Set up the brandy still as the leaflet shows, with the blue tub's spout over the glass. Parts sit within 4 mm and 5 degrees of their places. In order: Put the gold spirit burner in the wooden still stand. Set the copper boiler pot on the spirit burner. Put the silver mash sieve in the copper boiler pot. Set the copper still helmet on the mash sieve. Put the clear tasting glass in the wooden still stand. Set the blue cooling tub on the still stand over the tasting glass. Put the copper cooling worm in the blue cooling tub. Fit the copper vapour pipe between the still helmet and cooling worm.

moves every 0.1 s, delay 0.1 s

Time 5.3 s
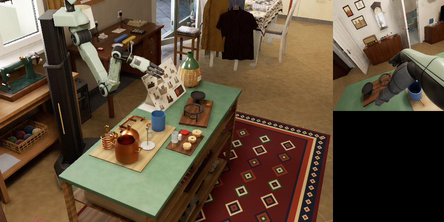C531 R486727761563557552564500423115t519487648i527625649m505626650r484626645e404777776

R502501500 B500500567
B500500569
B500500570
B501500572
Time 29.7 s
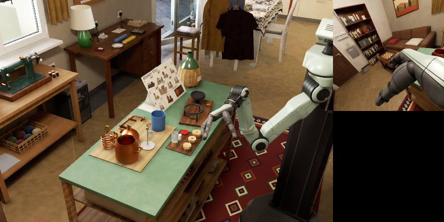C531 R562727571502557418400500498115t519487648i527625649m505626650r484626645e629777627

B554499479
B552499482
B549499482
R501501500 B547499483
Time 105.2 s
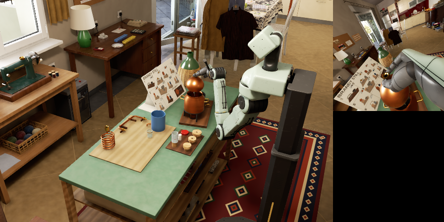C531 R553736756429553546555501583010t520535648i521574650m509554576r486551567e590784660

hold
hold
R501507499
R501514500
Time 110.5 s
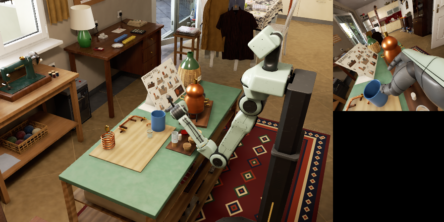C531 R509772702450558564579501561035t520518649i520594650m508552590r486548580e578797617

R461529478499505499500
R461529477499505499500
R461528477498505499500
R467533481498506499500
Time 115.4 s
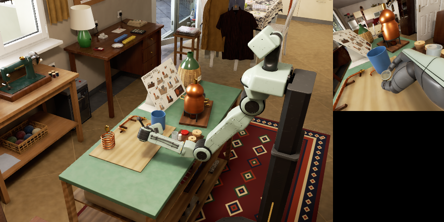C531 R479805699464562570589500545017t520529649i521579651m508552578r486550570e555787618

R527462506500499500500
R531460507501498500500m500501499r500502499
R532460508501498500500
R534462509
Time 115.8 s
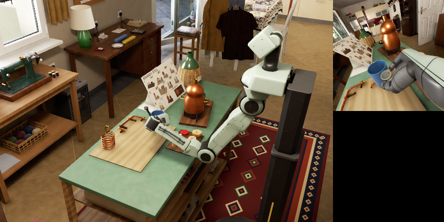C531 R490789701462562569588501547018t520529649i521579651m508554576r486551568e561790619

R537465512501499499500
R540470514501498499500
R543475516501498500500
R545481518501499500500
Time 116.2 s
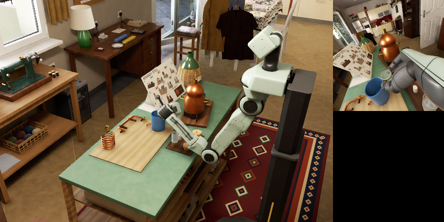C531 R506773706460562568586500550018t520529649i521579651m508554576r486552568e567793621

R546487520501499500500
R547492522500498500500
R547496523
R548499523501499500500
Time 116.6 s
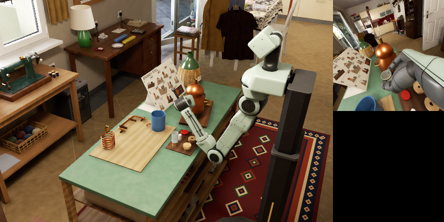C531 R527766715458562566584501554018t520529649i521579651m508554576r486552568e577796623

R548499523501499500500
R548499523501499499500
R547499523501499499500
R547499523500499500500
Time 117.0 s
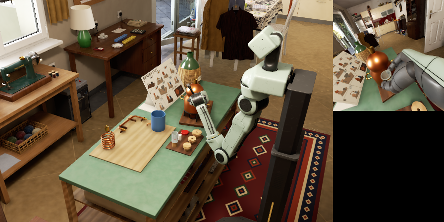C531 R548765725456562565583500556018t520529649i521579651m508554576r486552568e587798625

R548499523500499500500
R547500525501498500500
R545503527
R542507531500499500500t502512498i501488497
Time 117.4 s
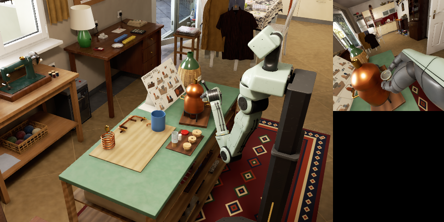C531 R569764736454562564581500559018t520529649i521579651m508554576r486552568e595798627

R538512535500498500500
R532517539
R525522541501499500500
R517525543501498500500
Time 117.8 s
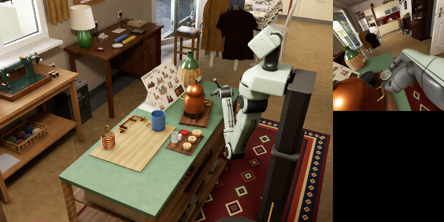C531 R587769751452562562579501561018t521529649i520579651m508554576r486552568e601797633

R510529544
R504532544500499499500
R499533543500499499500
R498533543501499500500
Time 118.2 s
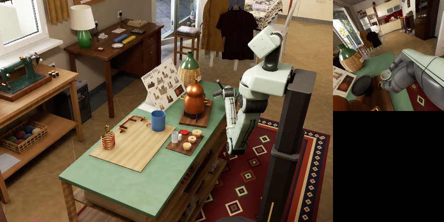C531 R592781770450562560577500564018t521529649i520579651m508554576r486552568e604795640

R497533542501499500500
R492534538500499500500
R484535532500499500500
R479531523
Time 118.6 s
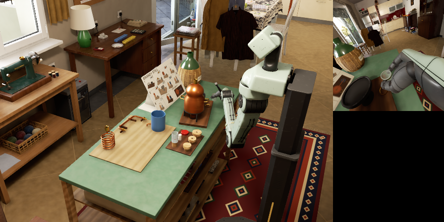C531 R591795788448562559575500566018t521529649i520579651m508554576r486552568e604790650

R479523513
R484515505
hold
R497502500
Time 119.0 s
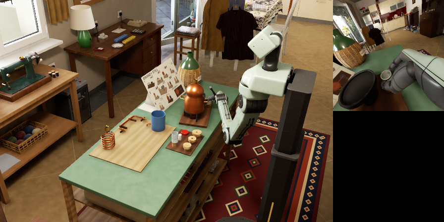C531 R583806795448562559575500566018t521529649i520579651m508554576r486552568e601788655

hold
hold
hold
hold
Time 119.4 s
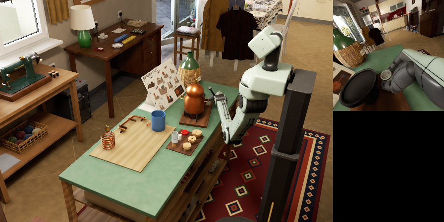C531 R583806795448562559575500566018t521529649i520579651m508554576r486552568e600788655

hold
R500506499
R499512499
R499513499
R500510499t500512497
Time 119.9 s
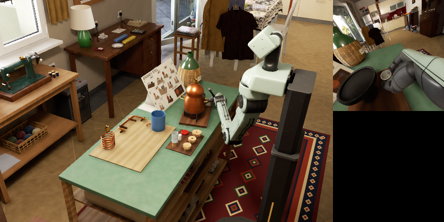C531 R583809795448562559575500566018t521529649i520579651m508554576r486552568e600788654

hold
R500502500
hold
hold
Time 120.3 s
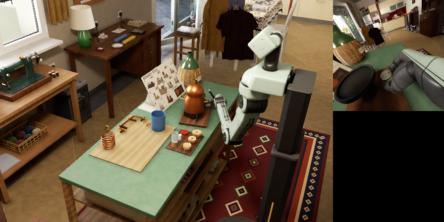C531 R583811795448562559575500566018t521529649i520579651m508554576r486552568e600788654

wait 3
Rt500506499i501494499
Rt500499500i500499500
Ri500501500
hold
Rt500499500i500501500
Ri500501500
Rt500495500i499505500m500500501r500500501
Rt499493500i499510499m500499506r500498505
Rt499492500i499510499m500500507r500499506
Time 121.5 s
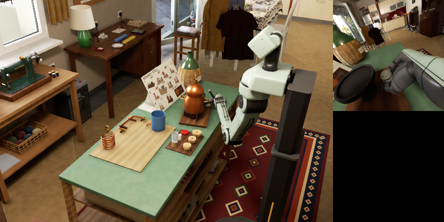C531 R583811795448562559575500566024t521525649i520583651m508554577r486552568e600788654

Rt499495500m500500507r500499506
Rt499499500m500500507r500499506
Rm500499506r500498505
Rr500498504
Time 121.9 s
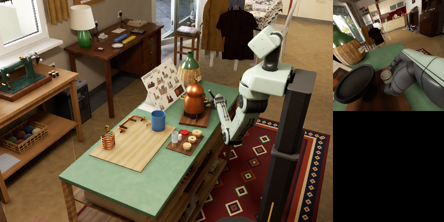C531 R583811795448562559575500566034t520519649i519592650m508553586r487550576e600788654

Rt500501500m500500502
hold
Rr500500501
hold
R504497496t500496500i500503500
R510489488t500493500i500507500
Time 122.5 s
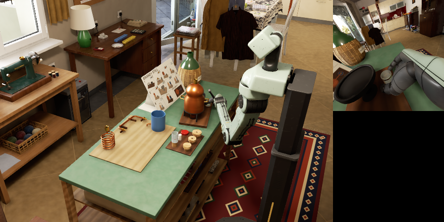C531 R583810795448562559575500566033t519520649i519592650m508553589r487548580e600788654

R514480483500498500500t500490500i500510500
R514473483501496499500t500489500i500511500
R505469490501492498500t500488500i500511500
R492468500501487496500t500488500i500511500
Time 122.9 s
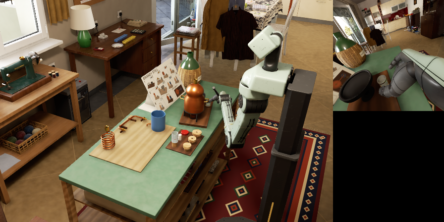C531 R588800788446562557572498569050t519509649i519604650m508553589r487549580e603791649

R483466508502483495500t500488500i500511500
R479467512502482495500t500489500i500510500
R478467513502482495500t500490499i500508500
R477467513502482496500i500506499
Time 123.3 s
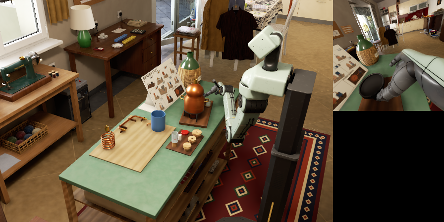C531 R580785791438565545552492585072t519494649i519618650m508553589r487548580e604787656

R477467512502482496500
R478467513503482495500
R477468512503482495500
R476470510502482496500
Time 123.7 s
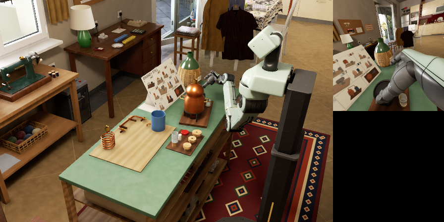C531 R568769796433569527523485596078t519490648i519622649m508553589r487549580e604774673

R474473507502482496500
R472476504502482495500
R470478501502482495500
R469480497502483495500
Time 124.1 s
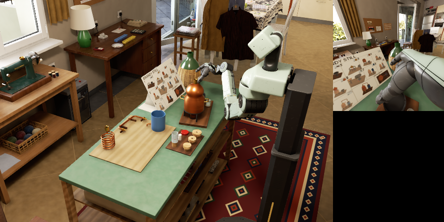C531 R557759798433573512498481598079t519490648i519622649m508553589r487548580e603764682

R468484493502483496500
R466487490503482496500
R465490488503482495500
R464493485502483495500
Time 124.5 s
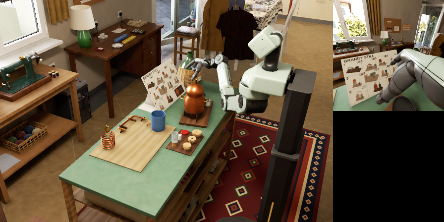C531 R541751793438578495466479592079t519490648i519622649m508553589r487548580e597751691

R464496482502483495500
R466499480502483495500
R469502479502483496500
R470505477502482496500
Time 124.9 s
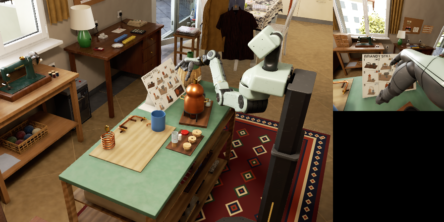C531 R527750785446583484445479581079t519490648i519622649m508553589r487548580e592745694

R471507476502482495500
R473510474502483495500
R475513472502483495500
R477517471502482495500
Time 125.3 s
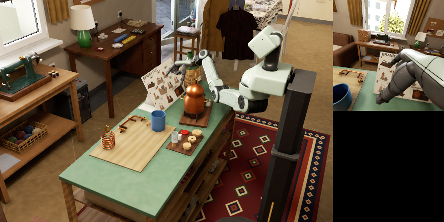C531 R515754774458587474423482562079t519490648i519622649m508553589r487548580e585741695

R478518470502482496500
R478519469502483496500
R478519469502483495500
R478519469502482495500
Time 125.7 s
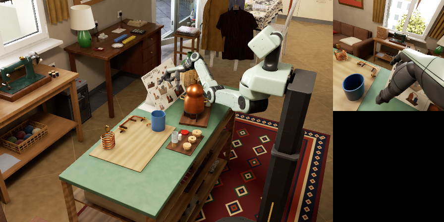C531 R506762760473590467409486538079t519490648i519622649m508553589r487549580e578740693

R478518469502482495500
R478519469502483495500
R478518469502483495500
R479518469502483495500
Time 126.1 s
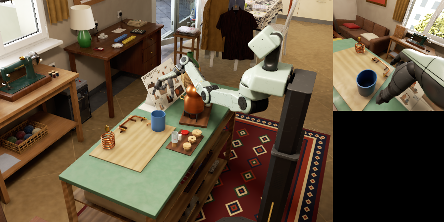C531 R496771746489593465401493511079t519490648i519622649m508553589r487548580e569739690

R481516473502485496500
R486513479501488497500
R491508488501493498500
R496503495
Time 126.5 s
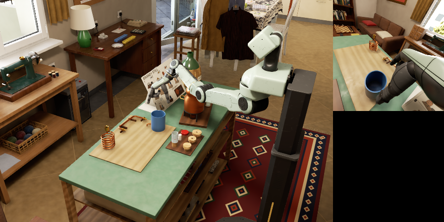C531 R489777735502594466401499490079t519490648i519622649m508553589r487549580e560735688

hold
hold
hold
hold
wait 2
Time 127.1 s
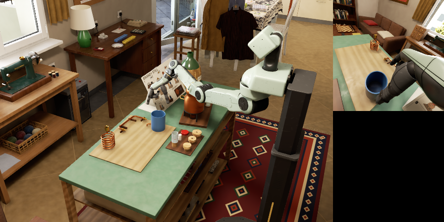C531 R489777734503594467401499489079t519490648i519622649m508553589r487548580e559735687

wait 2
R501510496499500499500
R501519492
R501525491499500499500
R501527490
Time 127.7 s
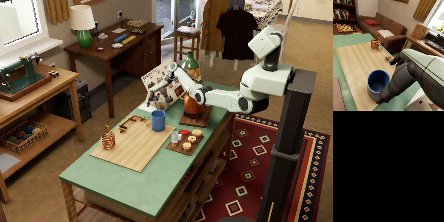C531 R489782732503594466401500489079t519490648i519622649m508553589r487548580e559738686

R500524491
R500520493
R501517494
R501514495
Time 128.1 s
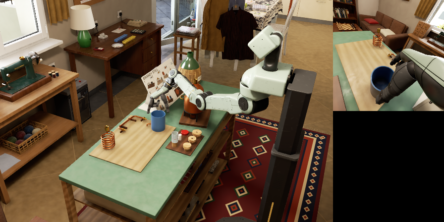C531 R490792729504594466401500489079t519490648i519622649m508553589r487548580e560746682

R500508498
hold
hold
hold
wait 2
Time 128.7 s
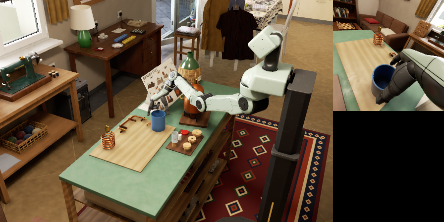C531 R490794728504594466401500489078t519490648i519622649m508553589r487548580e561748681

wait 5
Rt500505501i500495501
Rt500507501i500492501
hold
Rt500504500i500495500
Rt500503500i500496500
Rt500503500i500495500
Rt500504500i501500500
hold
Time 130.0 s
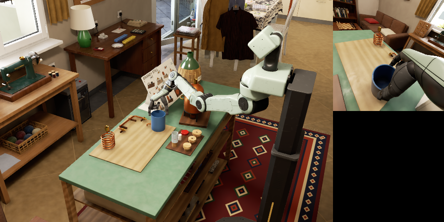C531 R490795728504594466401500489063t519500649i520613650m508553589r487548580e560748681

Rt500499500i500499500
Rt500506501i500490501m500500499r500500499
Rt500513501i500483501m500500496r500500496
Rt500518501i501480501
Rt501518501m500500496r500500496
Rm500500496r500500497
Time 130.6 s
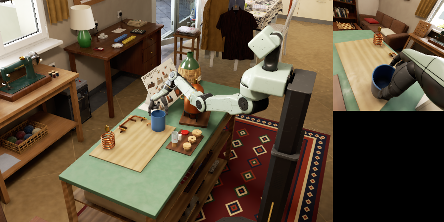C531 R490794728504594466401500489061t519501649i519610650m508553586r487549576e560748681

Rm500500496r500500497
Rm500500496r500501497
Rm500500496r500501497
R501499500
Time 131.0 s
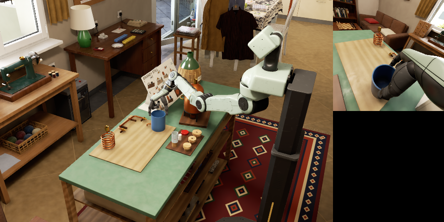C531 R490794728504594466401500489061t519501649i519610650m508553581r486549572e560748681

R501488500m500500497r500501497
R502477501500502500500
R506475505500508500500m500501498r500501497
R510477509499513500500
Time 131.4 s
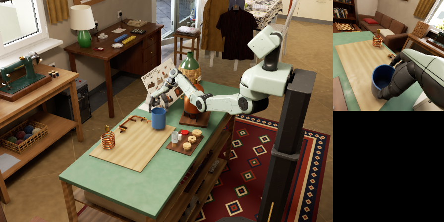C531 R490788728503594466400500493061t519501649i519610650m508553577r486550569e561748681

R512481513499516500500
R512484517500518500500
R511489520500518500500
R510490522500518500500
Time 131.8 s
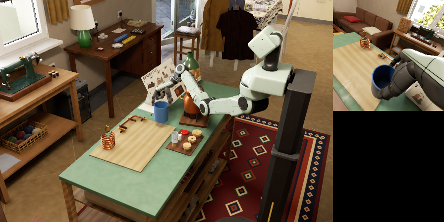C531 R495780735494594466402500519061t519501649i519610650m508554576r486551568e566754680

R510491522500518499500
R509490522500518500500
R509490523500519500500
R510491522500519500500
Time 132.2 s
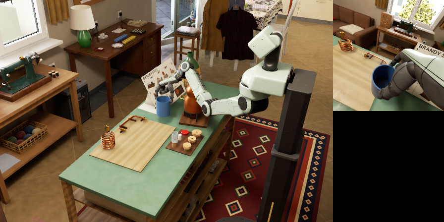C531 R499775745485594468411501545061t519501649i519610650m508554576r486551568e570756681

R509491522501519500500
R509491522501518499500
R510491522500518499500
R510490522500519500500
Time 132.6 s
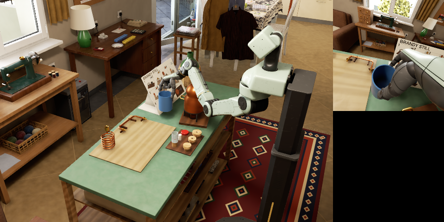C531 R503771756477594474428501569061t519501649i519610650m508554576r486551568e572757681

R509491522501519500500
R509491522501518500500
R509490521501518499500
R508490521501519499500
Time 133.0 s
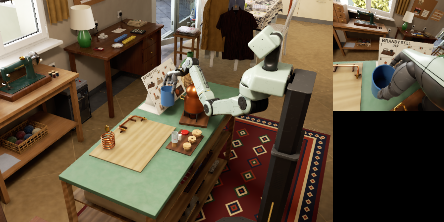C531 R507767766470594482451501587061t519501649i519610650m508554576r486551568e573756682

R508491521501519500500
R509492521500518500500
R510492520500518499500
R511492519501519499500
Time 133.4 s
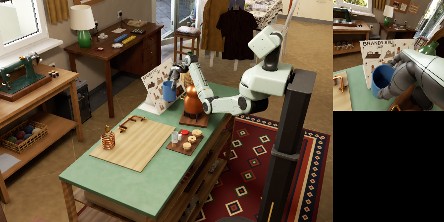C531 R511763776466594491478502598061t519501649i519610650m508554576r486551568e571753683

R512493517501519499500
R513495516501518499500
R513496515501518499500
R514496514500519500500
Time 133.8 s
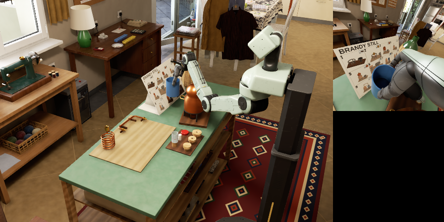C531 R517760785466594501507501600061t519501649i519610650m508554576r486551568e570750684

R515497512500519500500
R517498511500519499500
R518499510500519499500
R518500509501519499500
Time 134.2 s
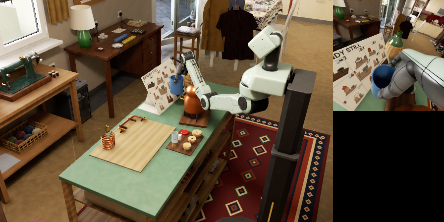C531 R524759791468594511536502593061t519501649i519610650m508554576r486551568e568748685

R519502508501518499500
R521502507500518499500t500518500m500500499r500501500
R522503505500519499500
R523503504500519499500
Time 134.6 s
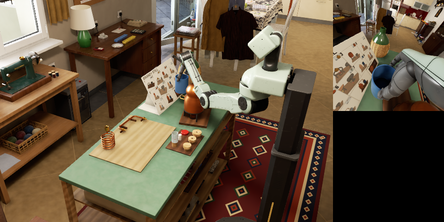C531 R534760795473594520561501579061t519501649i519610650m508554576r486551568e567745686

R523504503500519499500
R524505503500519500500
R525506503500518500500
R525506502500518499500
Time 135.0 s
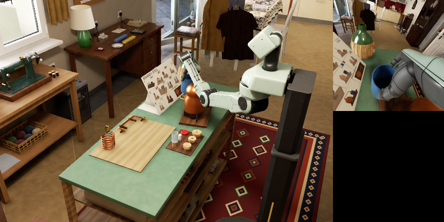C531 R544762797480594527581501558061t518501649i519610650m508554576r486552568e567743687

R524506502500519499500
R524506502500519499500
R523505502500517499500
R521504502500516500500
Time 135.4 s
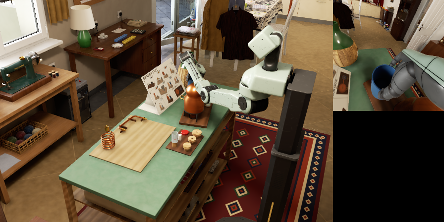C531 R556765798489594532595500532061t518501649i519610650m508554576r486552568e567738690

R518504502500513500500
R513503501499509499500
R506501500499505499500
hold
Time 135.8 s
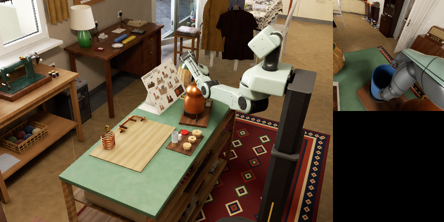C531 R563766799495594532599500515061t518501649i519610650m508554576r486552568e568732693

hold
R499500499
hold
hold
